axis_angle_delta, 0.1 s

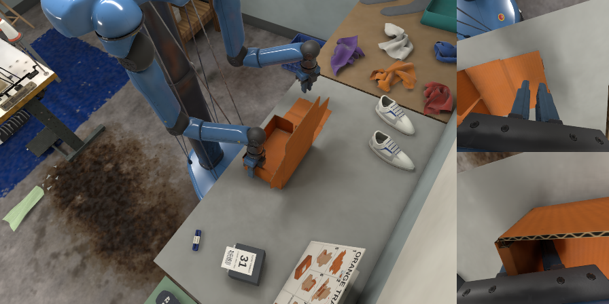R 384 -125 851, 1 -23 -97, -4 97 -23, 28. L 364 327 942, 0 -1 -100, 40 92 -1, 15. Base. Camera 805 -537 2030, -42 31 -85, 77 62 -15

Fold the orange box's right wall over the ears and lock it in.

right position: 0.0 -0.1 -0.4; rotation: -0.99 -0.14 0.07 1.2; gripper: 2.2
left position: -0.1 2.5 -1.1; rotation: 0.05 -0.03 1.00 8.5
base: 0.0 0.0 0.0
